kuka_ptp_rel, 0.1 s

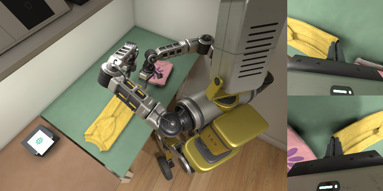R joints 89 -5 -94 75 -76 70 -136, 377 164 849, -19 31 -93, -50 79 36, 3. L joints 106 27 -122 78 -75 90 77, 484 233 848, -19 31 -93, 50 -79 -36, 4. Torso joints 320. Base. Camera -78 375 1595, 47 -21 -86, -44 -90 -2

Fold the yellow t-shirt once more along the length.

R: PTP_REL {A1 0.01, A2 0.03, A3 0.00, A4 0.07, A5 -0.01, A6 -0.02, A7 0.04}
R: GRIP(3.2)
L: PTP_REL {A1 0.23, A2 0.27, A3 0.01, A4 0.77, A5 -0.28, A6 -0.40, A7 0.56}
L: GRIP(6.3)
